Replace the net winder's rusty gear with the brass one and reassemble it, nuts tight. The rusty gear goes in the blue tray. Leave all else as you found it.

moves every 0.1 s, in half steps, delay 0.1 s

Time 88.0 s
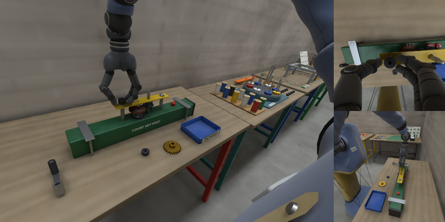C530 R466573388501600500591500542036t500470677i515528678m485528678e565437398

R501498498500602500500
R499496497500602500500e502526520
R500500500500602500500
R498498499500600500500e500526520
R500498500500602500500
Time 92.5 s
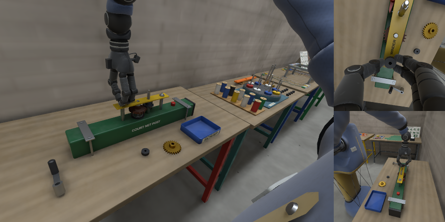C530 R466573388501600500579499439022t500477677i515522678m485521677e566445405

R502498496502398501500t500507498e494480482
R502496496500398500500t500508497i500492497m500496498
R500498496500398500500t500509497e493478480
R501498498500400500500t500510497m500495499
R502496496500400500500t500511496i500490497m500493498
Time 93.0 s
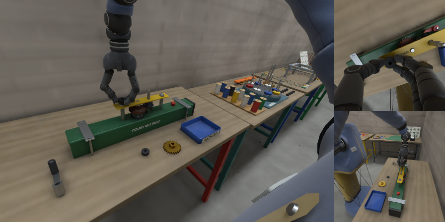C530 R466573388501600500596500527021t500477676i515521678m485521677e565438400

R502496496500398500500t500514495i500489496m500492498e492476477
R501498498500398500500t500512496i500489497m500493498
R501496498500398500500i500490497m500494498
R501496498500398500500t500510496i500491497m500495498e493478475
R501498498500420500500t500505498i500496498m500497499
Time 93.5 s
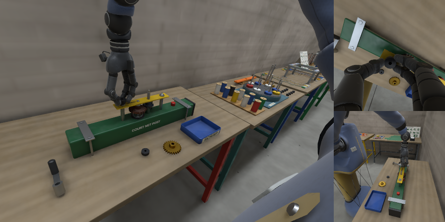C530 R466573387501600500537500593021t500477676i515521678m485520677e564432394

R501498498500456500500t500500499i500501500m500501500e499502502
R499498497500508500500t500499500i500501500m500502500
R499498497500560500500t500497500i500502500m500503500
R497498497502592501500t500497500i500504500m500504500
R497498497502602501500t500495500i500506500m500505500
